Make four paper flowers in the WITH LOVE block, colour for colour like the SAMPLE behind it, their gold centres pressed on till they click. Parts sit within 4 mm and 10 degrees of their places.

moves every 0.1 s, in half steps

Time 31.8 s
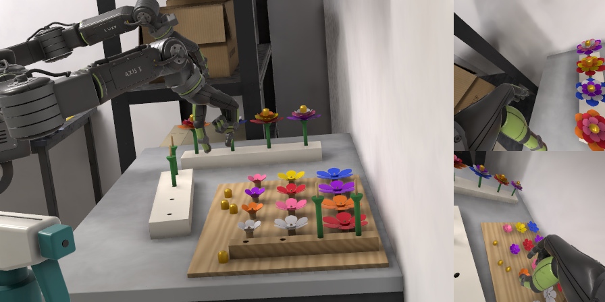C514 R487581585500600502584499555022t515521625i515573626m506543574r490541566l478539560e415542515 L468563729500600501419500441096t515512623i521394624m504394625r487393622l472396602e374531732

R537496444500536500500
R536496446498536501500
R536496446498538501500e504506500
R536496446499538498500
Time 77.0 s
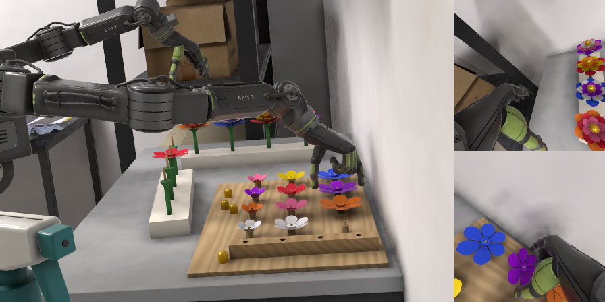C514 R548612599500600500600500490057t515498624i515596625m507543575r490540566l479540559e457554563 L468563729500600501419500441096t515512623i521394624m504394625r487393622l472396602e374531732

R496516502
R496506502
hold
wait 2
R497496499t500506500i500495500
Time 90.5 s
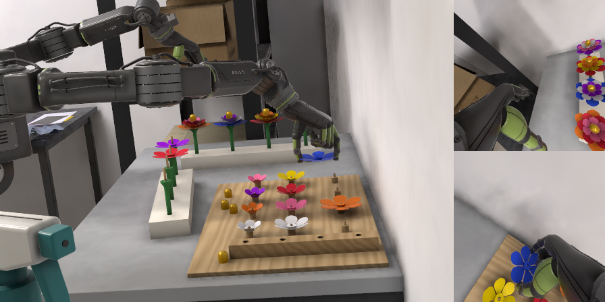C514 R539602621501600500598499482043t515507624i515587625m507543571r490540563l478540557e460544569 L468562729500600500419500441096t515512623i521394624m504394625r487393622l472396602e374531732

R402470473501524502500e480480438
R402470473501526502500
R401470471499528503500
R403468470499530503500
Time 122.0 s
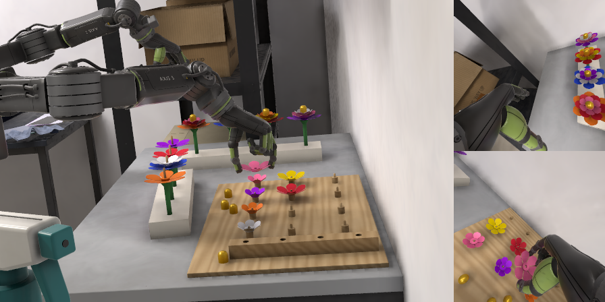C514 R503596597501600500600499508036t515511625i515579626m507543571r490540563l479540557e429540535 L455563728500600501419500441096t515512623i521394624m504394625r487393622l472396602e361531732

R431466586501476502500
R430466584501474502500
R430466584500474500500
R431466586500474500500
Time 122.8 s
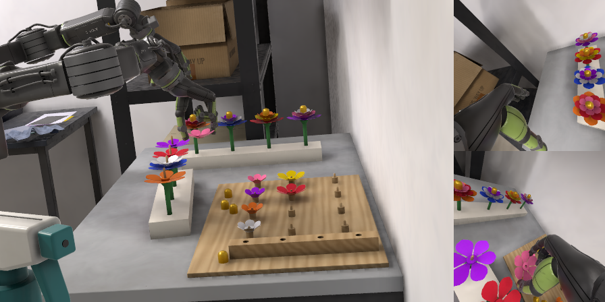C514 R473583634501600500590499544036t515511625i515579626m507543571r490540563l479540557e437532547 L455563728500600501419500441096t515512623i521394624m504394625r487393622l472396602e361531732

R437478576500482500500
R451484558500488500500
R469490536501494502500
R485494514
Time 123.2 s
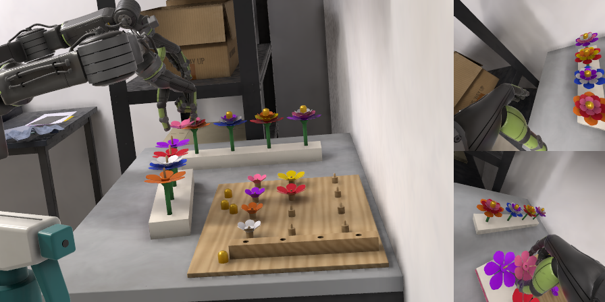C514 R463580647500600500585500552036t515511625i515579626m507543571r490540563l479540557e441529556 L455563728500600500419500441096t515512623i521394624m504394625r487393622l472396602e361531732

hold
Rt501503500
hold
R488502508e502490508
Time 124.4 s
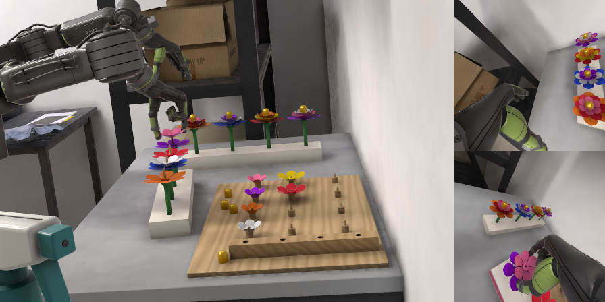C514 R457586652500600501586499551036t516511625i515579626m507543571r490540563l479540557e444529562 L455563728500600501419500441096t515512623i521394624m504394625r487393622l472396602e361531732

R498520501
R498516501
hold
hold
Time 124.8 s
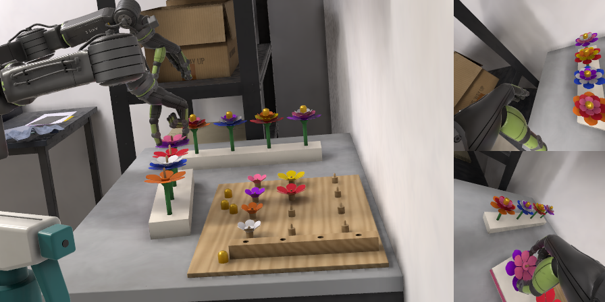C514 R457590652500600501586499551036t516511625i515579626m507543571r490540563l479540557e444530562 L455563728500600501419500441096t515512623i521394624m504394625r487393622l472396602e361531732

hold
Rt500502500i500499500
Rt500499500i500499500
R498496501t500498500i500502500
Rt500496500i500504500
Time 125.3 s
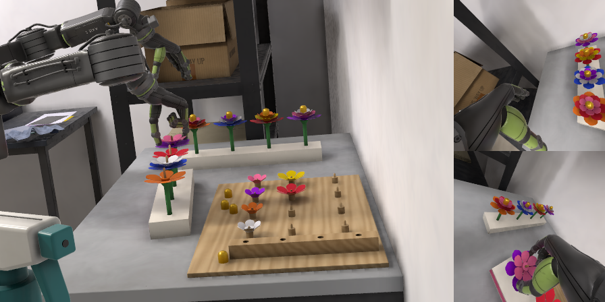C514 R457590652500600501586499551038t516509625i515580626m507543571r490540563l479540557e444530562 L455563728500600501419500441096t515512623i521394624m504394625r487393622l472396602e361531732

Rt500494500i500509500m500500501r500500501l500500501
R496496500t500497500i500507500m500500502r500500502l500500502
Rm500500503
Rr500500502
Rl500500501
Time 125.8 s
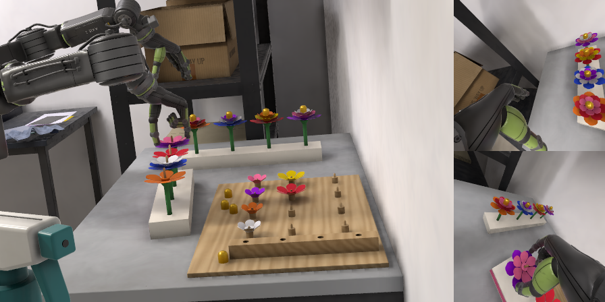C514 R457589652500600501586499551045t516505625i515588626m507543574r490540565l479540558e444530562 L455563728500600501419500441096t515512623i521394624m504394625r487393622l472396602e361531732

R498494501
R498486501
R496478500
R501472497
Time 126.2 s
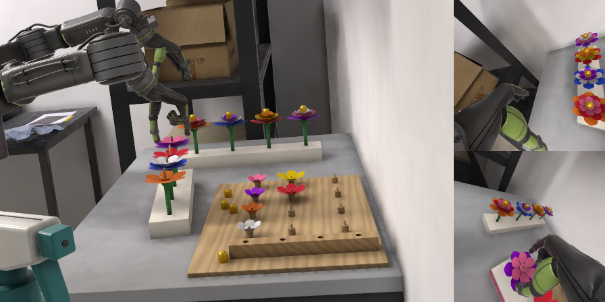C514 R457587652500600501586499551045t516505625i515588626m507543574r490540566l478540559e444529562 L455563728500600501419500441096t515512623i521394624m504394625r487393622l472396602e361531732

R513466494499502498500
R538470486499508498500
R570488474498516501500e496498487
R590508466500522500500e496504488
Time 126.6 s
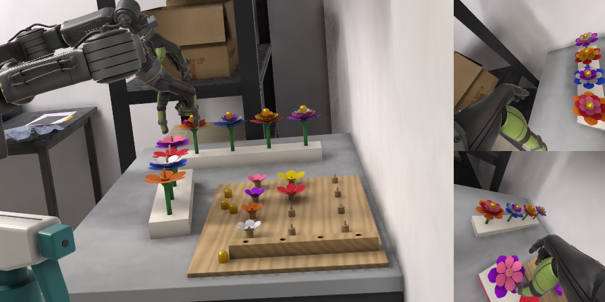C514 R466582649500600500589500546045t516505625i515588626m507543574r490540566l478540559e443528560 L455562728500600501419500441096t515512623i521394624m504394625r487393622l472396602e361531732

R595518466500526500500
R592526465500528500500
R590530466500528500500
R589534467499530498500
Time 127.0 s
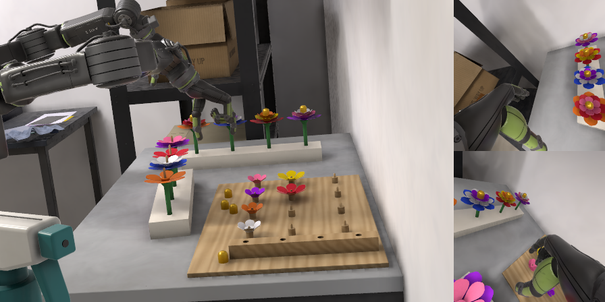C514 R487588641499600501596500527045t516505625i515588626m507543574r490540566l478540559e443531559 L455563728500600501419500441096t515512623i521394624m504394625r487393622l472396602e361531732

R589534467499530498500
R589534467499528498500e511508530
R589534467501528497500
R589532469501526497500
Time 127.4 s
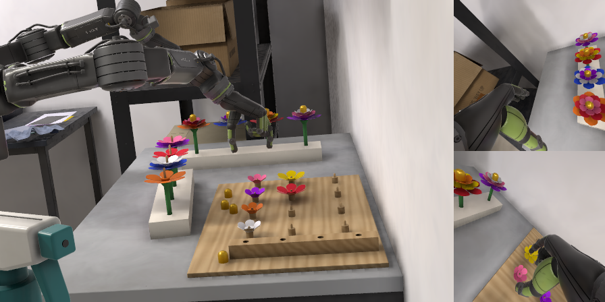C514 R507596634500600500600500506045t516505625i515588626m507543574r490540566l478540559e445534565 L455563728500600501419500441096t515512623i521394624m504394625r487393622l472396602e361531732

R587534468499524498500
R575530471499518498500
R556520479501512497500
R534510488501508497500
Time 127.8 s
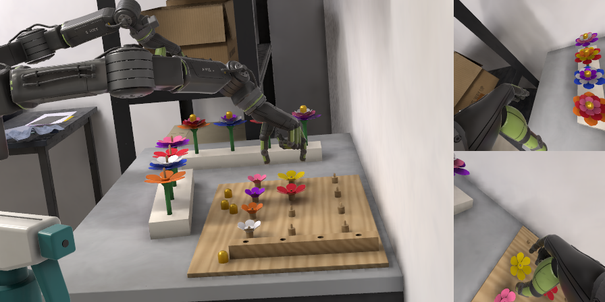C514 R524603628500600500600500492045t516505625i515588626m507543574r490540566l478540559e448539573 L455563728500600501419500441096t515512623i521394624m504394625r487393622l472396602e361531732

R512502496
hold
hold
hold
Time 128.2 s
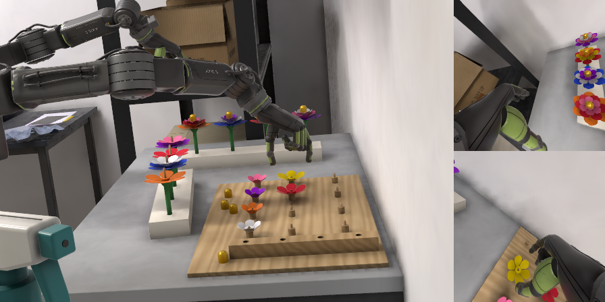C514 R526604627500600501600500490045t516505625i515588626m507543574r490540566l478540559e448539575 L455562728500600501419500441096t515512623i521394624m504394625r487393622l472396602e361531732

R496514502
R496530502
R496534500
R498528501e503510514
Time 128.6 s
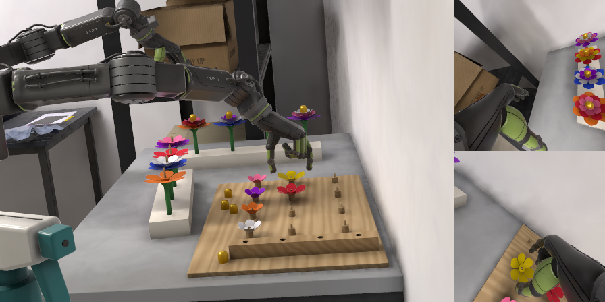C514 R526609628500600501600500490045t516505625i515588626m507543574r490540566l478540559e448542575 L455563728500600501419500441096t515512623i521394624m504394625r487393622l472396602e361531732

R497520499
R496512502
R496508500
hold
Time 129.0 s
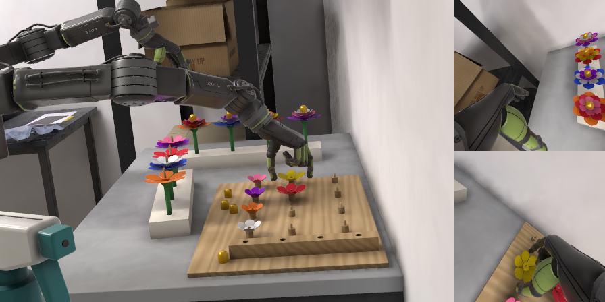C514 R526613628500600501600500490045t516505625i515588626m507543574r490540566l478540559e448543576 L455563728500600501419500441096t515512623i521394624m504394625r487393622l472396602e361531732

R497496499
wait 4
R497496499
hold
hold
R496496500
hold
Rt500504500i500496500
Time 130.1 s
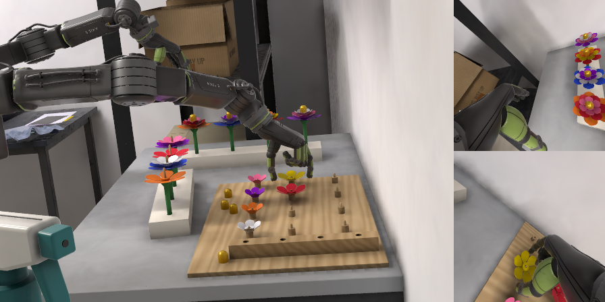C514 R526613627500600501600500490045t516506625i515588626m507543574r490540566l478540559e448543576 L455563728500600501419500441096t515512623i521394624m504394625r487393622l472396602e361531732

hold
hold
Rt500503500i500496500
Rt500503500i500496500
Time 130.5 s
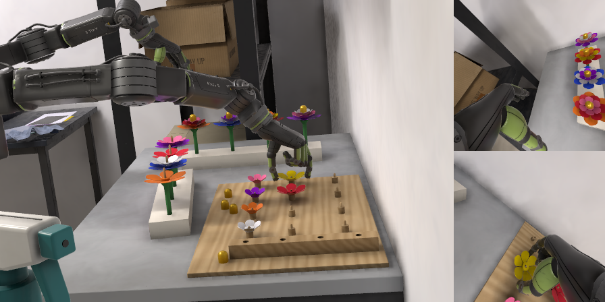C514 R526613627500600501600500490038t516510625i515582626m507543574r490540566l478540559e448543576 L455563728500600501419500441096t515512623i521394624m504394625r487393622l472396602e361531732

Rt500503500i500496500
Rt500503500i500495500
Rt499500500i500499500
Rt500502500i500498500m500500499r500500499l501500499
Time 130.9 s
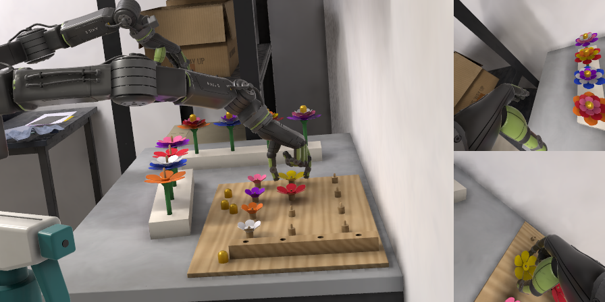C514 R526613627500600501600500490036t515511625i515580626m507543574r490540566l478540559e448543576 L455563728500600501419500441096t515512623i521394624m504394625r487393622l472396602e361531732

Rt500503500i500497500m500500498r500500498
R496494500l500500498
R496488500m500500498r500500498
R497478499
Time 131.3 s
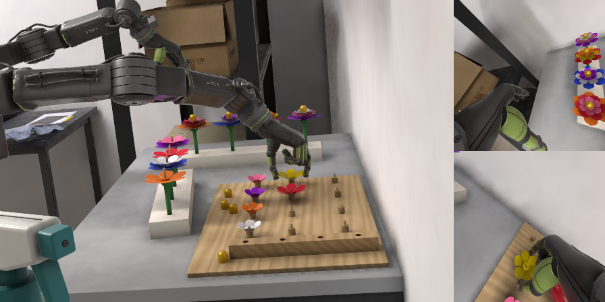C514 R526612627501600501600500490035t515511625i515580626m507543571r490540563l478540557e448542576 L455563728500600501419500441096t515512623i521394624m504394625r487393622l472396602e361531732

R497472499
R491466500498498501500
R480456501498496501500
R456450497500490500500
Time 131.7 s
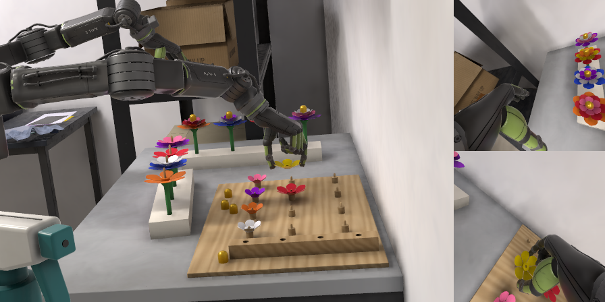C514 R523604627500600500600500492035t515511625i515580626m507543571r490540563l478540557e448540573 L455563728500600501419500441096t515512623i521394624m504394625r487393622l472396602e361531732

R426450495500482500500
R405454494500474500500e475476423
R398456493500470500500e471482423
R396456494501468502500e468492427
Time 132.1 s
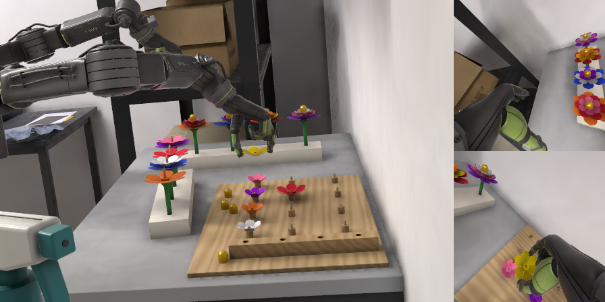C514 R503595625501600500599499512035t515511625i515580626m507543571r490540563l478540557e442535557 L455562728500600501419500441096t515512623i521394624m504394625r487393622l472396602e361531732

R396456494499466503500e466498432
R397456495499464503500e466502441
R399456495498464501500e465506444
R396458494498466501500e465508448
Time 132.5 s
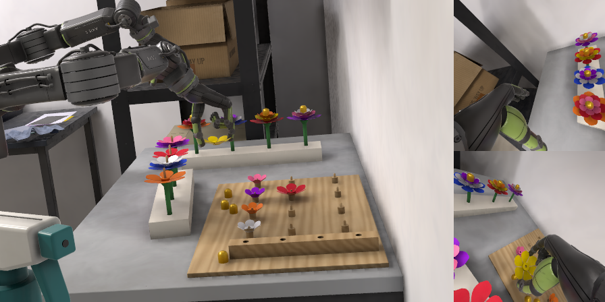C514 R482585624501600500593499537035t515511625i515580626m507543571r490540563l478540557e435535543 L455562728500600500419500441096t515512623i521394624m504394625r487393622l472396602e361531732

R396460494501470502500e465508453
R408468495499476503500e472506467
R428478495499482503500
R454488498499490503500
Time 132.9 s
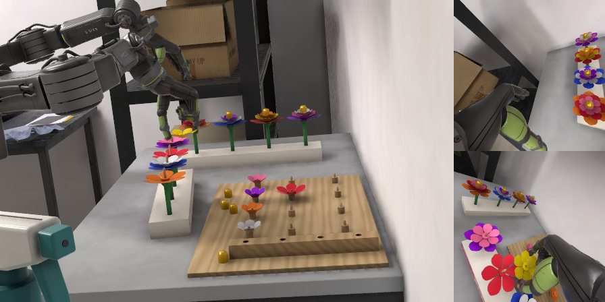C514 R464580622501600500586499551035t515511625i515580626m507543571r490540563l478540557e428537534 L455563728500600501419500441096t515512623i521394624m504394625r487393622l472396602e361531732

R479494499
hold
R496498502500498500500
hold
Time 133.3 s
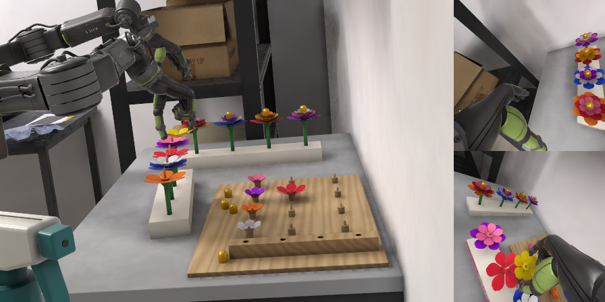C514 R463580622500600500585500552035t515511625i515580626m507543571r490540563l478540557e428537534 L455563728500600501419500441096t515512623i521394624m504394625r487393622l472396602e361531732

hold
R479504513504500498500
R465510524507502496500
R467514523505502497500
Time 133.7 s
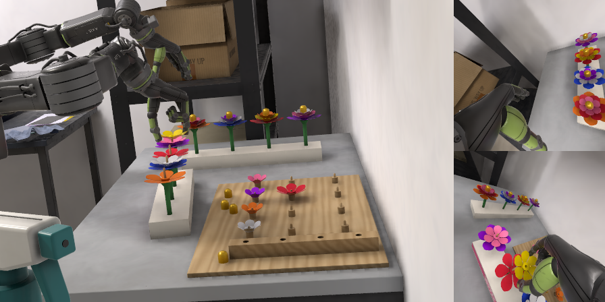C514 R459581626502600503586497552035t515511625i515580626m507543571r490540563l478540557e428537534 L455563728500600501419500441096t515512623i521394624m504394625r487393622l472396602e361531732

R477516516504500498500
R488516508
R494514501
R497514499
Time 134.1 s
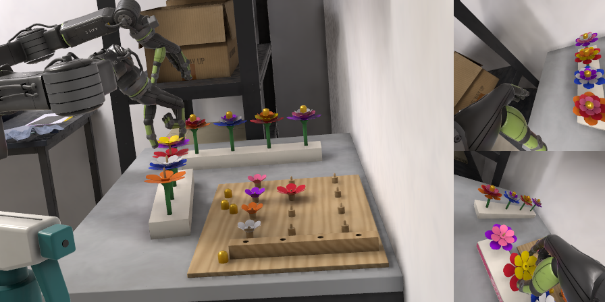C514 R457585627502600504585496552035t515511625i515580626m507543571r490540563l478540557e429538535 L455563728500600501419500441096t515512623i521394624m504394625r487393622l472396602e361531732

R497514499
R498518501
R496518502
R496510502
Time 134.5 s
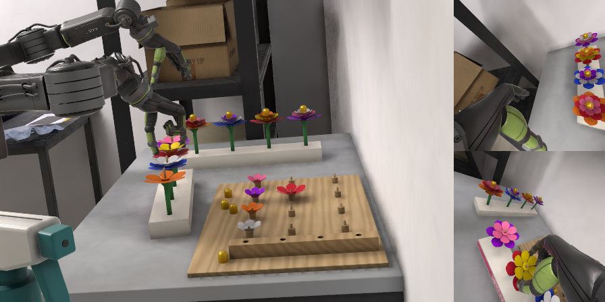C514 R457589627502600504585496552035t515511625i515580626m507543571r490540563l478540557e429539535 L455563728500600501419500441096t515512623i521394624m504394625r487393622l472396602e361531732

R496502500
R497498499
Rt501503500m500500499
hold
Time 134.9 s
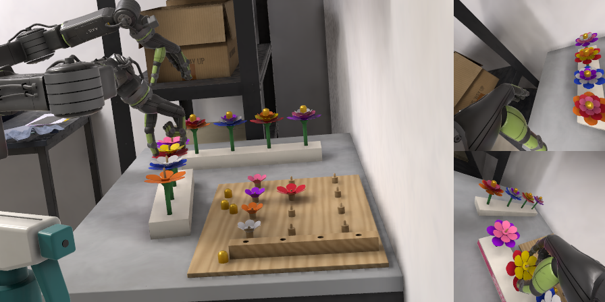C514 R457590627502600504585496552035t515511625i515580626m507543570r490540563l478540557e429539535 L455563728500600501419500441096t515512623i521394624m504394625r487393622l472396602e361531732

hold
R498498501
hold
R498498501
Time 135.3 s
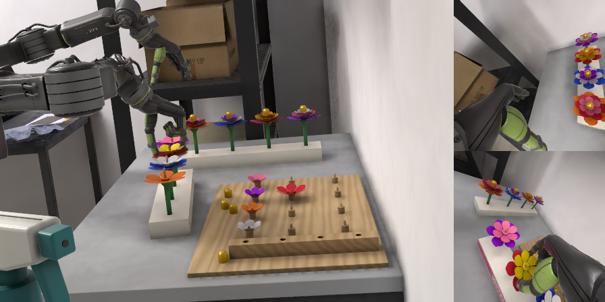C514 R457590627502600504585496552035t516511625i515580626m507543570r490540563l478540557e429539535 L455563728500600501419500441096t515512623i521394624m504394625r487393622l472396602e361531732

hold
hold
R498496501i500498500
R498494501t500501500i500499500
R498492501t500499500i500501500
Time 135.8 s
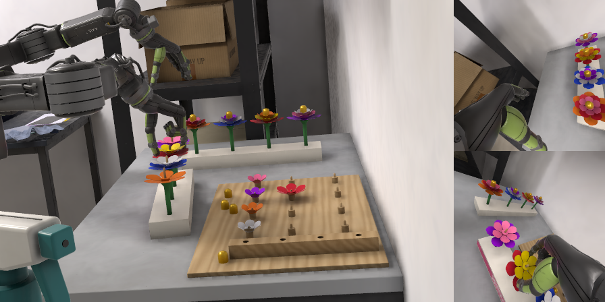C514 R457589627502600504585496552035t516511625i515580626m507543570r490540563l478540557e429539535 L455563728500600501419500441096t515512623i521394624m504394625r487393622l472396602e361531732

R496490502t500496500i500503500
R496482500t500494500i500505500
R497474499t500494500i500507500m500500502r500500501l500500501
R507468496500502500500t500498500m500500503r500500502l500500502
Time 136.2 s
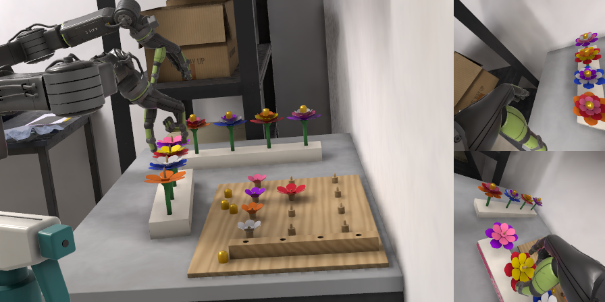C514 R457586627502600504585496552044t516506625i515585626m507543570r490540563l478540557e429538535 L455563728500600501419500441096t515512623i521394624m504394625r487393622l472396602e361531732

R521466492500504500500m500500503
R550480479500512500500r500500502
R578498468498520501500m500500501
R589512464499524503500t499500500
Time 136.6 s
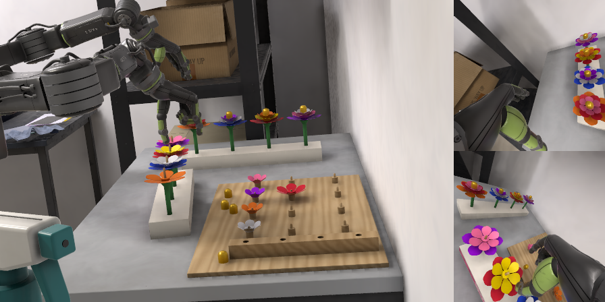C514 R468582623502600503590497544045t516506625i515588626m507543573r490540566l478540559e429538535 L455562728500600501419500441096t515512623i521394624m504394625r487393622l472396602e361531732

R591520463498526501500e507492510
R589528463498528501500l501500501e513490516
R588532465498530501500e516496519
R586536466497530499500
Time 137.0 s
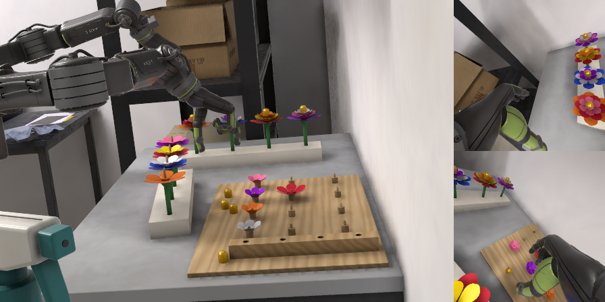C514 R488589615500600502597499525045t515506625i515588626m507543574r490540566l479539560e431537538 L455563728500600501419500441096t515512623i521394624m504394625r487393622l472396602e361531732

R586536466497530499500
R586536466499530498500
R585536464499528498500
R583536465497524499500
